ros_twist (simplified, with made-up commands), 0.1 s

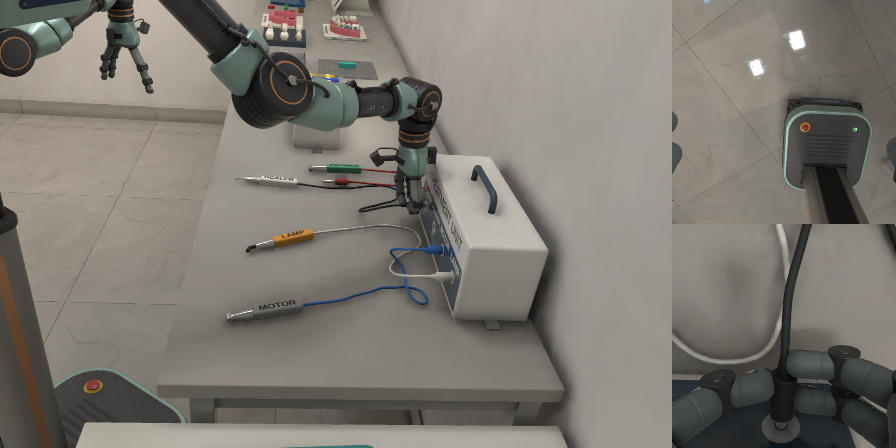R 488 -550 47, 6 -7 -100, 76 65 0, 7, tips 0 -13 129, 12 9 130, -12 11 131. L 460 235 129, 0 0 -100, 0 -100 0, 126, tips 0 75 145, 12 -74 147, -12 -74 147. Base. Camera -513 -953 655, 74 42 -53, 54 -84 8

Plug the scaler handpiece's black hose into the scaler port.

right_twist: {linear: {x: 0.033, y: -0.041, z: -0.002}, angular: {x: 0.00, y: 0.00, z: 0.00}}
right_gripper: {position: 0.000}
right_thumb: {thumb_x: 0.000, thumb_y: 0.000, thumb_z: 0.000}
right_index: {index_x: 0.000, index_y: 0.000, index_z: 0.000}
right_middle: {middle_x: 0.000, middle_y: 0.000, middle_z: 0.000}
left_twist: {linear: {x: 0.000, y: 0.000, z: 0.000}, angular: {x: 0.00, y: 0.00, z: 0.00}}
left_gripper: {position: 0.126}
left_thumb: {thumb_x: 0.000, thumb_y: 0.000, thumb_z: 0.000}
left_index: {index_x: 0.000, index_y: 0.000, index_z: 0.000}
left_middle: {middle_x: 0.000, middle_y: 0.000, middle_z: 0.000}
cmd_vel: {linear: {x: 0.000, y: 0.000}, angular: {z: 0.00}}
